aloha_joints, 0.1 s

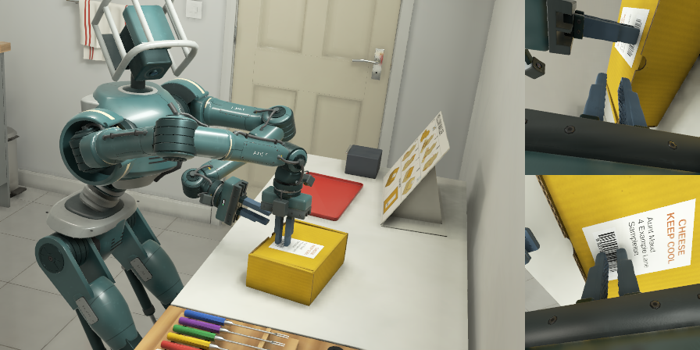R joints 114 23 -117 89 112 -74 -29, 498 -102 895, 2 0 -100, 100 -7 2, 12. L joints 95 -2 -115 120 15 -112 31, 429 -49 919, 98 -5 -18, -18 3 -98, 16. Torso joints 291. Base. Camera 930 -1521 1609, -31 88 -35, 93 36 9
[1.656, -0.038, -2.012, 2.102, 0.256, -1.961, 0.541, 0.15, 1.987, 0.408, -2.045, 1.553, 1.952, -1.291, -0.499, 0.11, 0.291, 0.000, 0.000, 0.000]

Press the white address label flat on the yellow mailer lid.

[1.656, -0.039, -2.012, 2.103, 0.256, -1.963, 0.541, 0.15, 2.006, 0.410, -2.023, 1.541, 1.972, -1.327, -0.510, 0.11, 0.291, 0.000, 0.000, 0.000]
